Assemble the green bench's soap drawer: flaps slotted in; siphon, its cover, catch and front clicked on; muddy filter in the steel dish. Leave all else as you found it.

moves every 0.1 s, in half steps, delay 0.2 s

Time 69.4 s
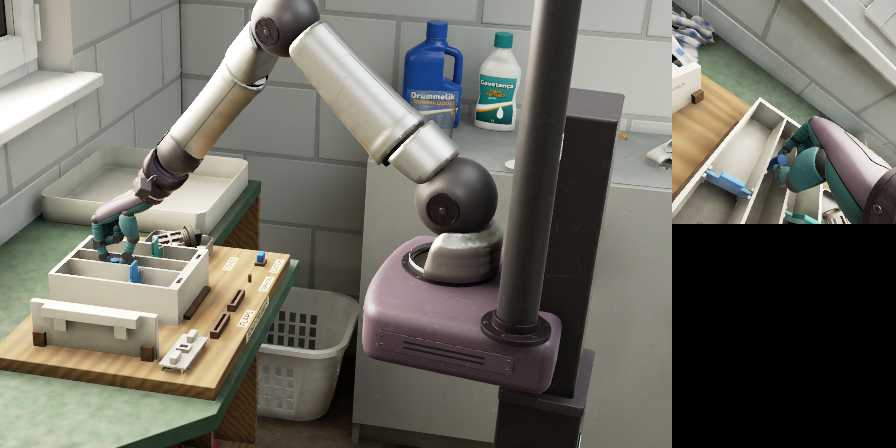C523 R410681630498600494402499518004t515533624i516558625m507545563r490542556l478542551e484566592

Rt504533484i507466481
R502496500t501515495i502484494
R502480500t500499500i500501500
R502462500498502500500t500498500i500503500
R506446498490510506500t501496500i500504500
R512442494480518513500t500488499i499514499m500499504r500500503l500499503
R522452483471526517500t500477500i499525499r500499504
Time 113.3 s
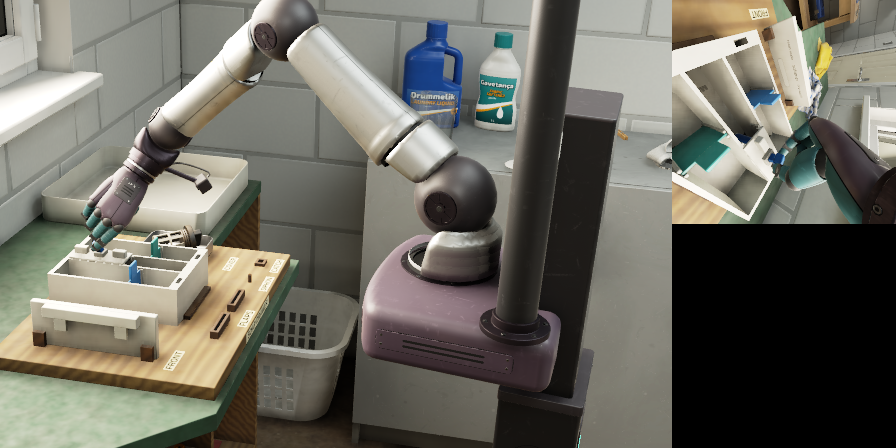C523 R403672629443578526483520403004t515533624i516560625m507545563r490542556l478542551e484569596

R510506506481500531500
R510504506483500529500
R508504504487500522500
R506504502e513514532
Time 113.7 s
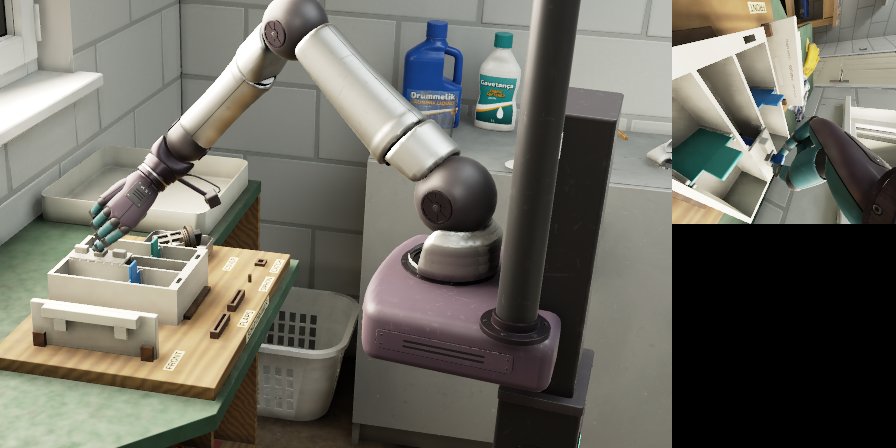C523 R404673630432571519481509402003t515533624i516560625m507545563r490542556l478542551e488570603

R504504502
hold
hold
hold
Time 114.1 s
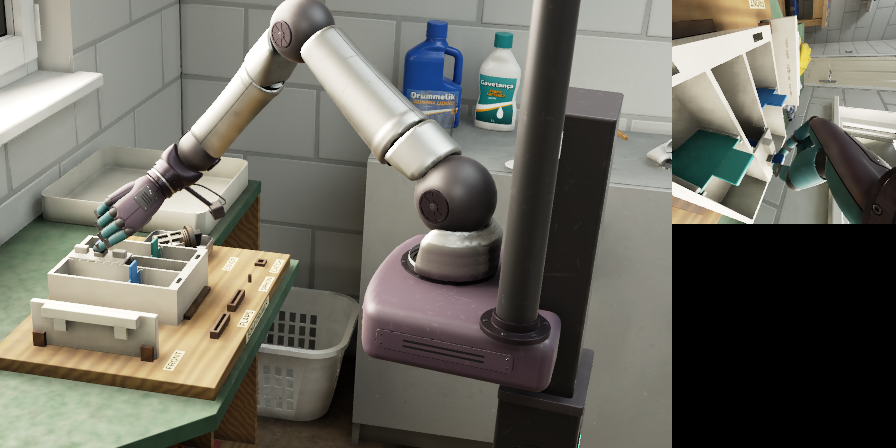C523 R404673630427567516481503402003t515534624i516560625m507545563r490542556l478542551e490572609

hold
R502504500
R502508500
R502512500
R502514500
R502518500t508534483i507469484r500501499
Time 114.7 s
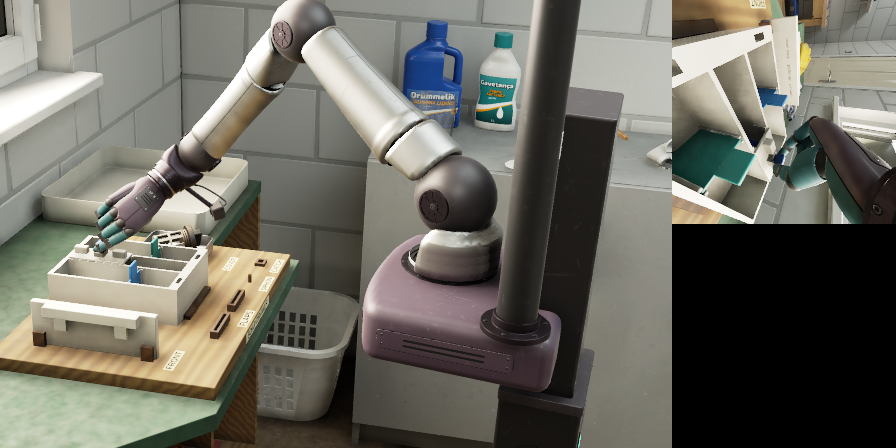C523 R404674630427566516481503402003t514534624i516560625m507545563r490542556l478542551e490572609

R502520500
R502522500
R502524500
R502498500500500498500t506533484i507467483
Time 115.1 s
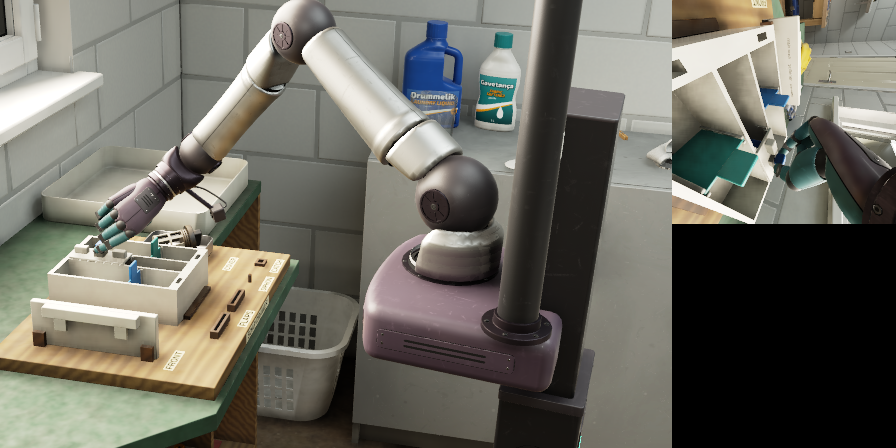C523 R405674630426566516481503402003t514534624i515560625m507545563r490543556l478542551e490573610

hold
hold
hold
hold
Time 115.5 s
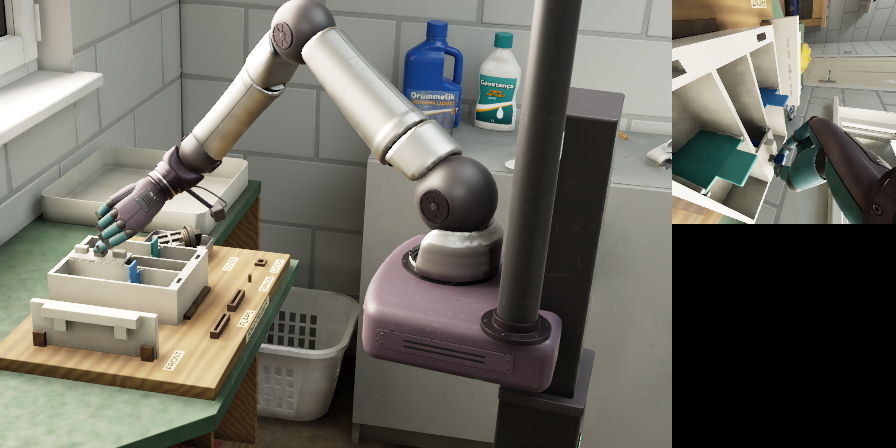C523 R405674630427566516481502402003t514534624i516560625m507545563r490543556l478542551e490573610

hold
R502500500t502519493i503481493
R502496500t500502500i500498500
R502484500t500498500i500502500
R502468494t500496500i500504500
R507458462t500491499i500508499m500500502r500499502l500499501
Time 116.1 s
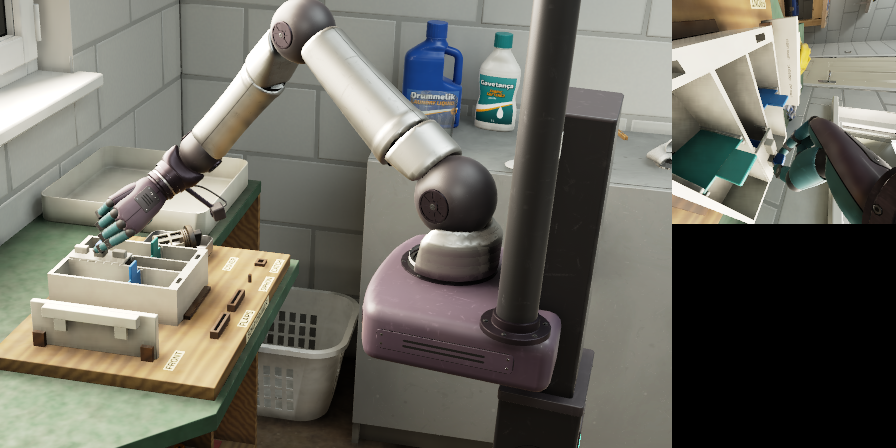C523 R405674630427566516481502402005t514533624i515561626m507545563r490543556l478542551e490572609

R514458422t501480499i500518499r500499504l500498504
R520470383498500500500t501485500i500514500m500499507r500498507l501498506
R524480363t501491500i500508500m500500506l501499504
R526490353m500500506r500500502
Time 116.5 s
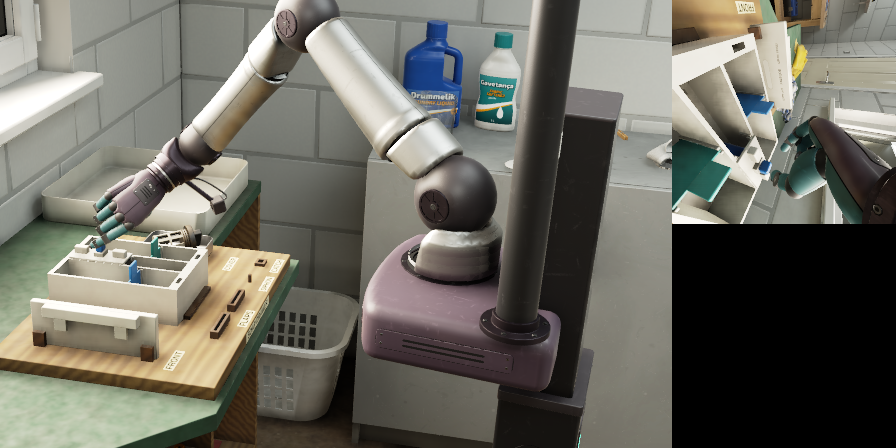C523 R406668624427566516481503402025t514519624i515574625m507545565r490542558l478540553e492567606

R527496351m500500505r500500502l500500502
R527500351498498498500t500501500r500500502
R528506355
R524514371r500500502l501500501
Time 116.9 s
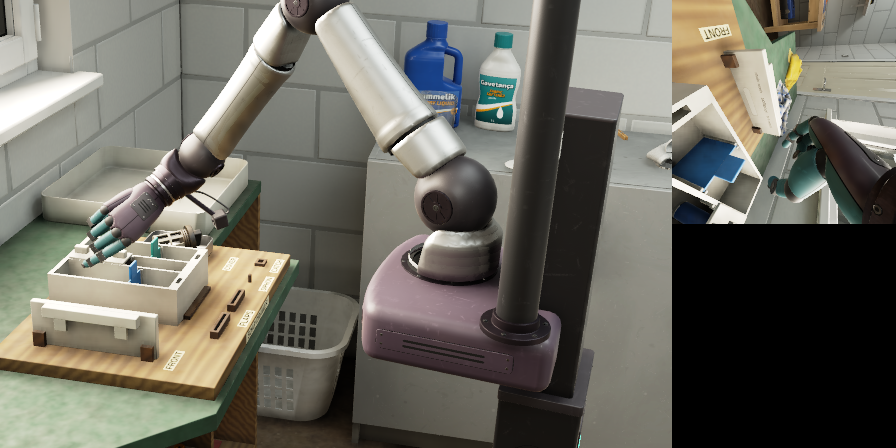C523 R409667602427566516481502402031t515514624i515578625m507544573r490541563l478540557e495559598

R521522391498500500500l501500501
R516528423e488506494
R511528454r500499501l500499501
R507522476
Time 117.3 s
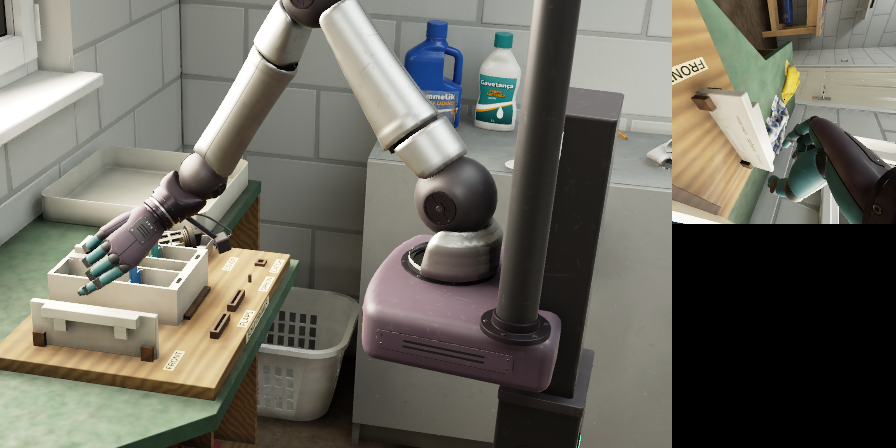C523 R412669582427567515481501402031t515515624i515578625m507544574r490541565l479540559e495555592

hold
hold
hold
hold
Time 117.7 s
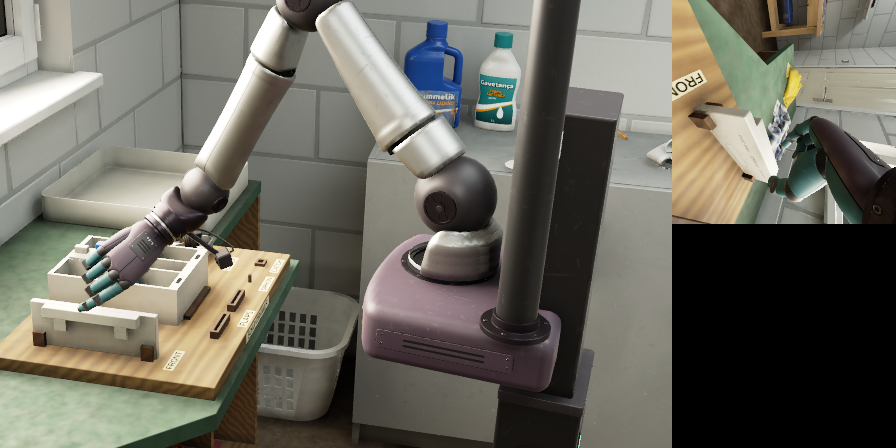C523 R413672578427567515481501402031t515515624i515578625m507544574r490540566l478539559e493557592

hold
R502508500t500505500i500495500
R500516500498498500500
R500526502
R500528502t500503500i500496500
R502526502t500503500i500496500
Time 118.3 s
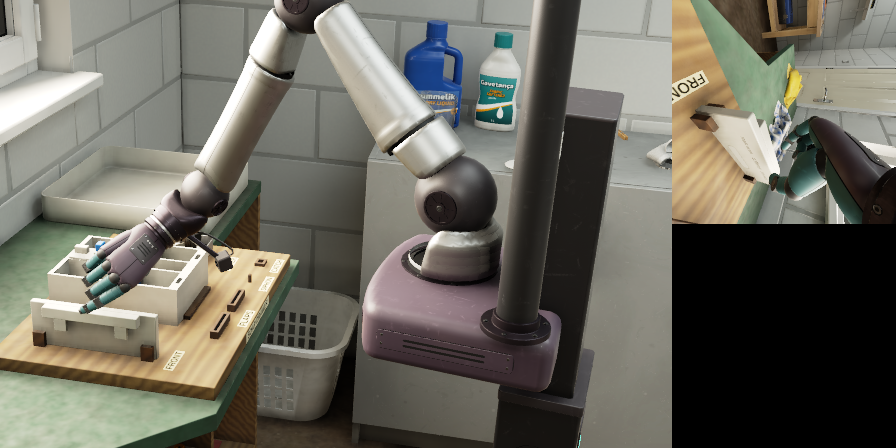C523 R413674578427567514481500402025t515519624i515574625m507544574r490540566l478539559e492557592

R504520500i500496500
Rt500503500i500496500
Rt500503500i500496500
Rt500503500i500496500
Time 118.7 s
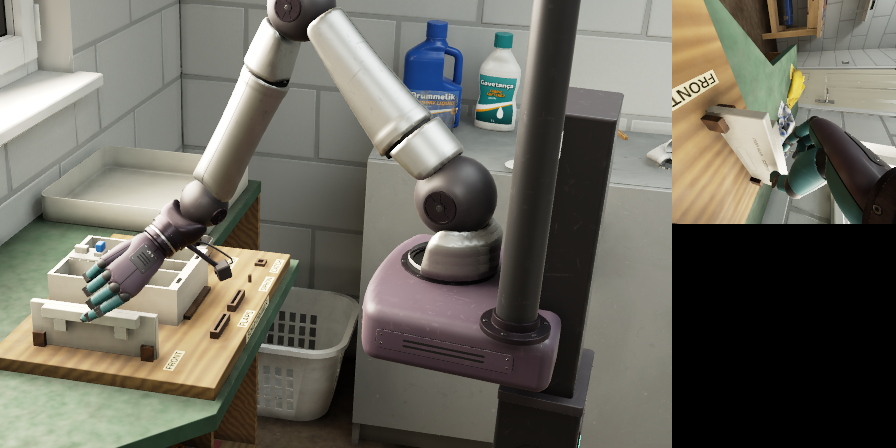C523 R413678578427567513482500402019t515522624i515569625m507544574r490540566l478539559e490561594

Rt500503500i500496500
Rt500503500i500496500
Rt500503500i500496500
Rt500504500i500495499
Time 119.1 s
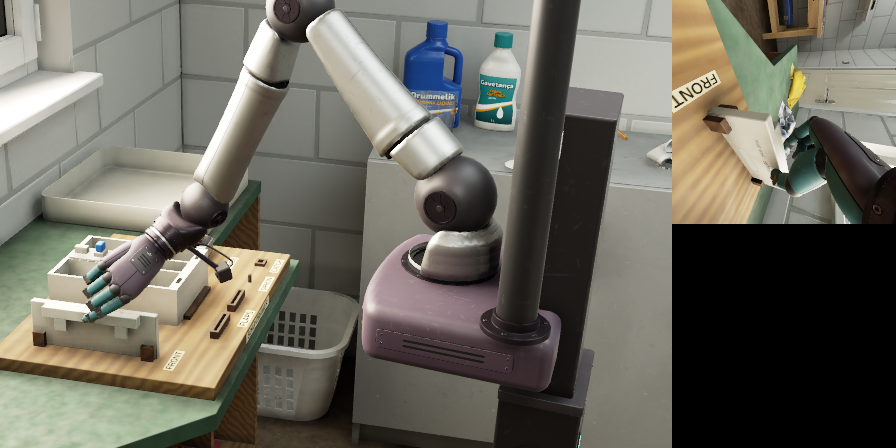C523 R413678578427567513482500402014t515525624i516566625m507544574r490540566l478539559e490561594

Rt501516495i502483494m500500498r500501498l501501498
Rt503528490i505472488m500500497r500500497
Rt503532487i506470486m500500497r500500497l501501497
R502494500i506469486m500500497r500500497
R502472500t503532488m500500497r500500497l501500498
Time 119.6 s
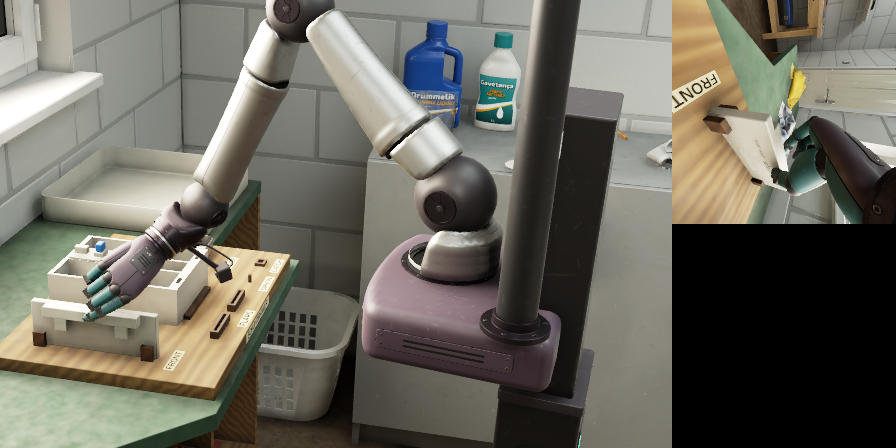C523 R413678578427567513482500402011t515528624i515563625m507544572r490540564l479539558e490561594

R502446500500502502500m500500497r500500497l500500498
R502428500502514508500t503531487m500500497r500500497l500500498
R506426500502528512500
R510428504504538514500m500500497r500501497l500501498
